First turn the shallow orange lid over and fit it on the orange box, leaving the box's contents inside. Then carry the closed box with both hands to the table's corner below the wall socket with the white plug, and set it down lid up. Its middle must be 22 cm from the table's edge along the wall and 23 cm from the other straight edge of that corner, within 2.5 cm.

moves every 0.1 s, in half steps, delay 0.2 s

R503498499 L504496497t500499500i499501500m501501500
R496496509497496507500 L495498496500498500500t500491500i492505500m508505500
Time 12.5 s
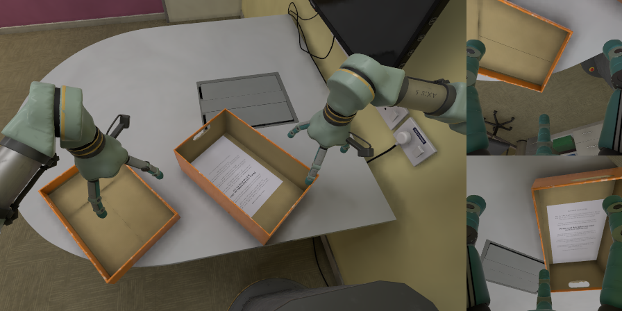C559 R555628329500600500401500484142t500418647i571541647m429541647e622576307 L437623309500600500599500517142t500582647i571459647m429459647e417573241

R486494525489490519500 L483502490501496498500t500488500i490506500m510506500
R468490545480482539500 L461508484502492496500t500489500i490506500m510506500
R450488560470478559500 L445514477503490493500t500492500i491505500m509505500
R432486565467478575500 L433518473506486492500t500494500i490505500m510505500
R419486561467482584500 L429520472506484492500t500495500i490505500m510505500
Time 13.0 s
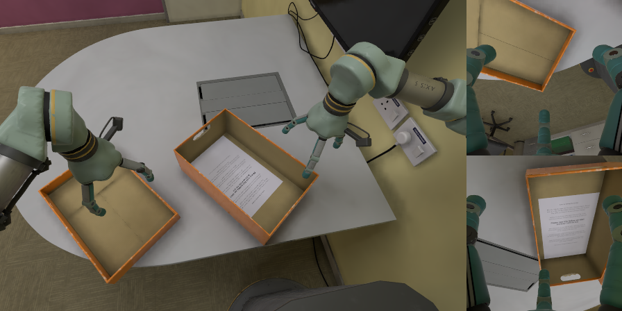C559 R551628334486599491404484477142t500418647i571541647m429541647e622578308 L433624307502600500598498520123t500570647i560465647m440465647e416574239

R402484554472490588500 L428520471506484492500t500495500i490505500m510505500
R388482547476498590500 L428520471506484492500t500493500i490506500m510506500
R388482543478508589500 L428522471506484492500t500492500i490506500m510506500
R398482539479518587500 L429524472505482489500t500492500i490506500m510506500
R421482538479526587500 L431524472505480489500t500492500i490506500m510506500
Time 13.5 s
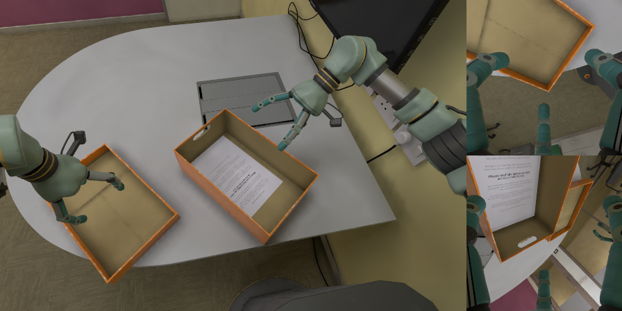C559 R529624347433567468436426479142t500418647i571541647m429541647e611592308 L417629302508600505595491531095t500560647i546473647m454473647e412578229

R440482538480532586500 L431526472507480490500t500492500i490506500m510506500
R463480542481540584500 L433528473507480490500t500491500i491505500m505503500
R483472547478544580500 L433532473508480488500t500489500i495503500m505503500
R502462558475548577500 L436534472508478488500t500488500i497502500m504502500
R514450570473550573500 L438536473508476488500t500495500m502501500
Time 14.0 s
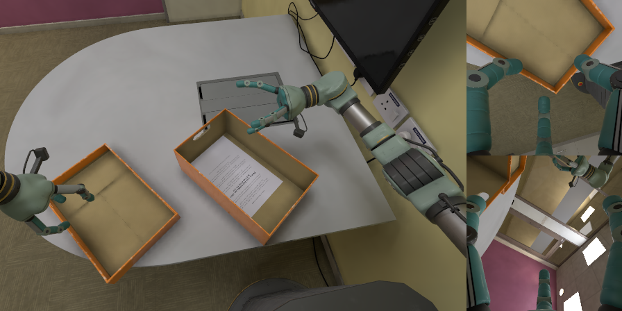C559 R512618357402508481492400500142t500418647i571541647m429541647e599611304 L401636296515598511588481543066t500548647i532481647m466480647e409581221

R516440580470554570500 L441538475508476488500t500494498i491506497m510506497
R512428587467556566500 L447538477508476488500t500495500i499500500m501501500
R509418586461558561500 L452540480508476488500t500492498i492505497m508505497
R508410579455558559500e409536453 L460540481508476488500t500486497i487508495m513508495
R510424553450554552500e410550438 L466540484508478488500t500500501i503498501m497498501
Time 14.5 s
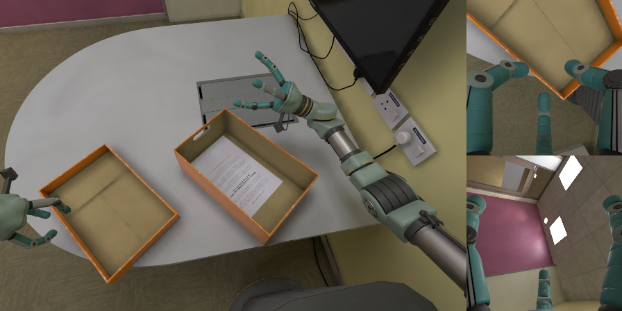C559 R514605375413457523547412512142t500418647i571541647m429541647e592626296 L388645292522595520577470557049t500536646i527485646m473484646e409585218

R517446521447550544500e421562423 L474536486508478488500
R521468492446544535500e449564425 L479536488507482490500t500507502
R514474474452538528500 L486534491505486494500
R506478463458532524500 L492534494i502499500
R494486462463528518500e508514488 L495532496
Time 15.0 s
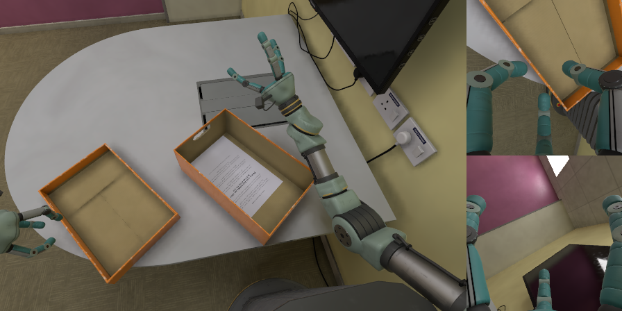C559 R518593384450453572579441517142t500418647i571541647m429541647e576641280 L380655289527592529563460567052t500534647i529483647m471483647e409590217

R487498467466520511500e503504499 L497530496
R483504475472512503500e491498500 L499522497500500500500
R489504486482506501500e495496502 L502512496
R499500493
hold
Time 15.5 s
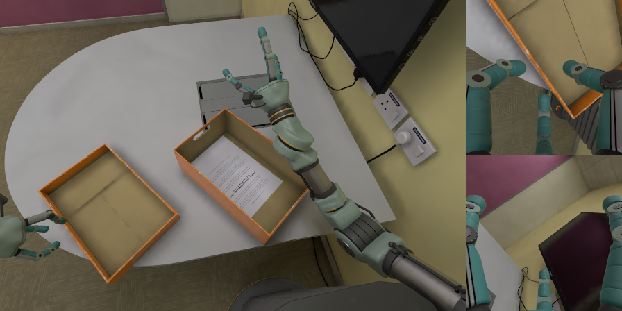C559 R515593379464467587586452517142t500418647i571541647m429541647e578643279 L379661289527591530562459567053t500535647i530483647m470483647e410593219

hold
hold
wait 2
R504494497 L506494496
R506492496
hold
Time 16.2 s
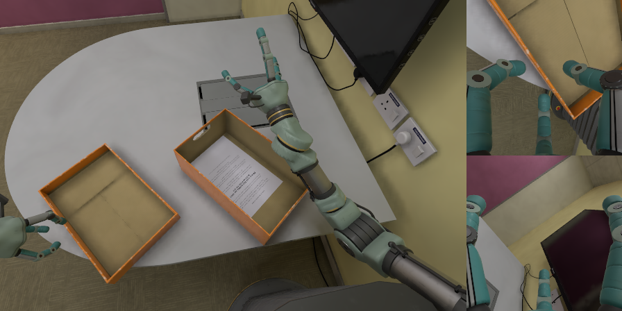C559 R515594379465469588586452518142t500418647i571541647m429541647e578643279 L379661289527591530562459567053t500535647i530483647m470483647e410593219

hold
hold
L505496498
hold
R499498493494502499500 L505502498
R492502488483502499500 L504516500
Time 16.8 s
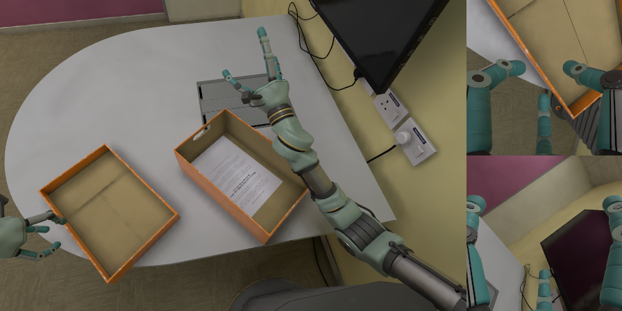C559 R515593379465469588586452518142t500418647i571541647m429541647e579643279 L379661289527591530562459567053t500535647i530483647m470483647e410593219

R491504481467502500500 L506536501
R495506478451498501500 L507554503
R500504476443492500500e491474520 L509564504
R506506477443484500500 L510564507
R510508478452478500500 L511556505
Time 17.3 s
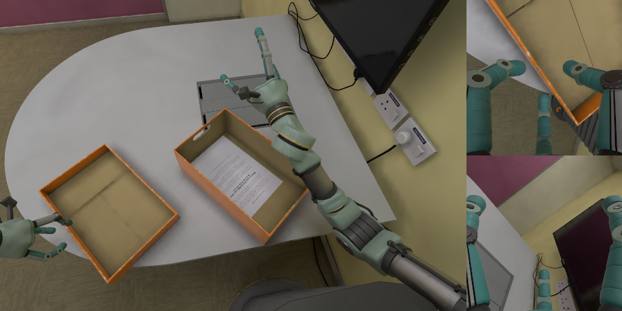C559 R514595376465488593586457527142t500418647i571541647m429541647e577642280 L380668289528591530562459567053t500535647i530483647m470483647e411596221

R512508484462478500500 L513542506
R512504488475484502500 L511528505
R508500493487490500500 L508512502
hold
hold
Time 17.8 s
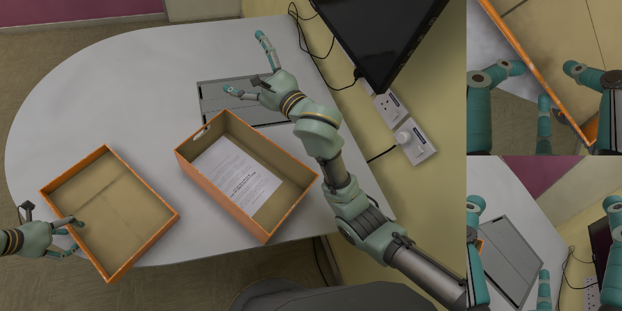C559 R515597372453516587581469550142t500418647i571541647m429541647e578637284 L381679291528591530562459567053t500535647i530483647m470483647e414603226

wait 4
R504498500
hold
hold
hold
Lt500494500
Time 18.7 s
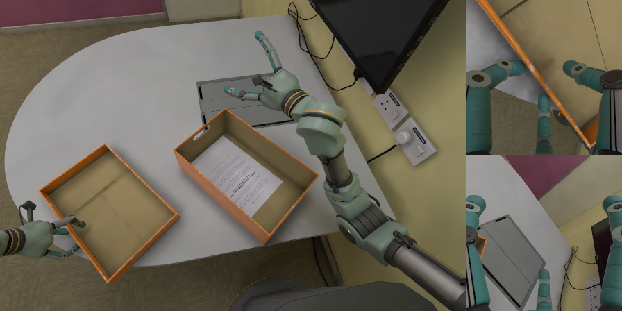C559 R515598372452517586580470551142t500418647i571541647m429541647e579637285 L381680291527591530562459567053t500535647i530483647m470483647e414603227

Lt500493503
Lt500485498
Lt500480493
Lt500478490
Lt500482491
Lt500485493
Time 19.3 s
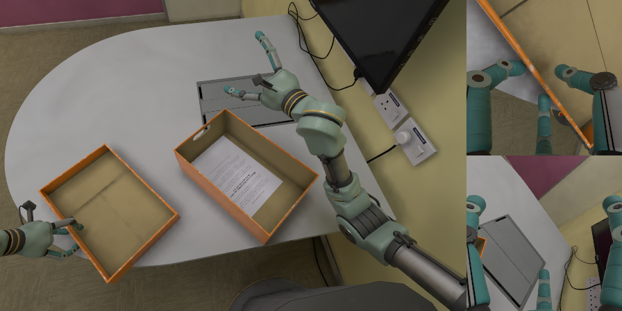C559 R516598372452517586580470551142t500418647i571541647m429541647e579637285 L381680291527591530562459567043t500520645i530483647m470483647e414603227

Lt500487494
Lt500488495
Lt500487494m500502500
Lt500487493
Li500504500m500504500
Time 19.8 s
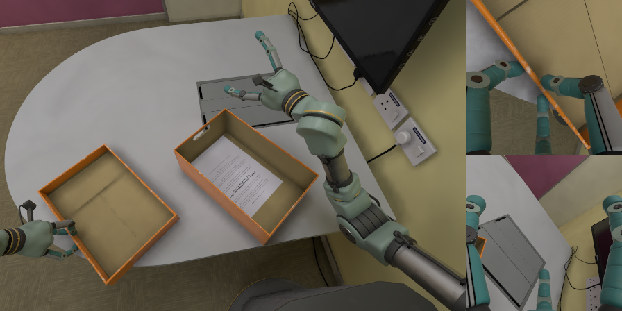C559 R516598372452517586580470551142t500418647i571541647m429541647e579637285 L381679291527591530562459567033t500503639i530480647m470480647e414603227

L504498495m500506499
Li500506499
hold
R504498497497500501500 L505494498
R513506495488490503500 L505470498
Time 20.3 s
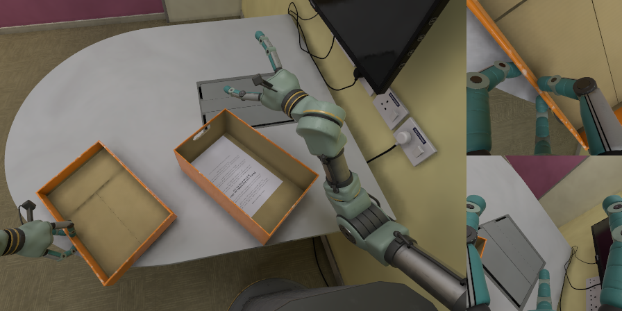C559 R515598372452517586580470551142t500418647i571541647m429541647e579637285 L381679291527592530562460568034t500499639i530478647m470479647e414603226

R524516491476476504500 L505442498
R543532489465458508500 L506404496
R554546483460444515500e588494528 L508376497
R565562479460436519500e603502521 L512358497
R566570476467436524500 L519348498
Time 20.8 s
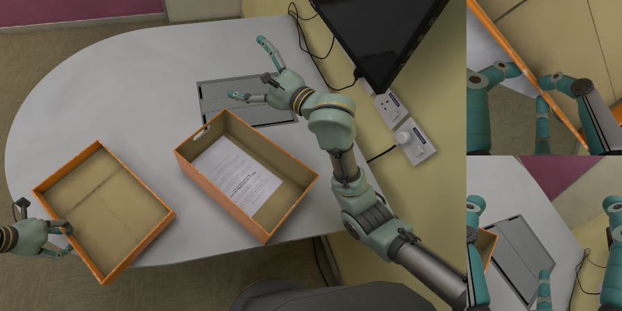C559 R518601371442525577574478563142t500418647i571541647m429541647e584636287 L381672291527592530562460568034t500499639i530478646m470479646e412598223

R557568476475444526500 L529348498
R546556477483456523500 L545350499
R528536482490472517500 L567362498501498498500
R516516490 L591378498
L614398498
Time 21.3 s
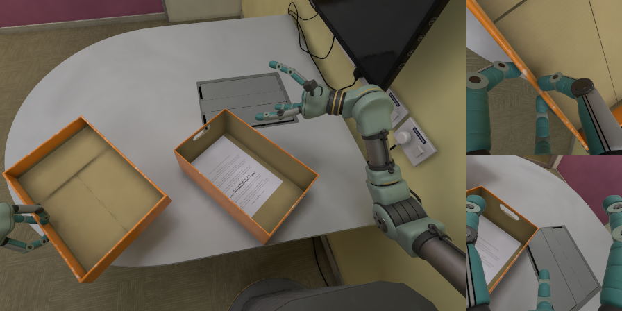C559 R529616366412527539541506591142t500418647i571541647m429541647e604639289 L386640291527592530562460568034t500499639i530478646m470478646e408585214

L631418497501498498500
L644438499
L650452499
L654462501
L655470499501500498500
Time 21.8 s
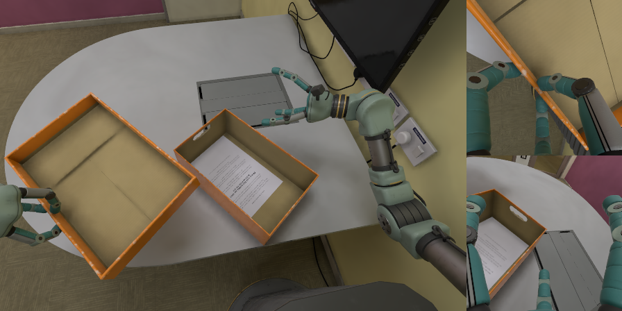C559 R531618365409524533536509593142t500418647i571541647m429541647e606639288 L409619291526592530560460569034t500498639i530478646m470478646e407580205

L657478500
L657484498501498498500e505498542
L657486500e508492559
L657488500e510494573
L648490500
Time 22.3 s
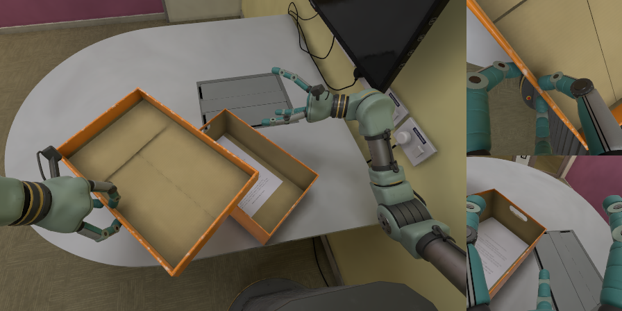C559 R531618365409524533536509593142t500418647i571541647m429541647e605639288 L443614291526592530560460569034t500499639i530478646m470478646e407580209

L633494498
L607494497
L580496498
L552496498
hold
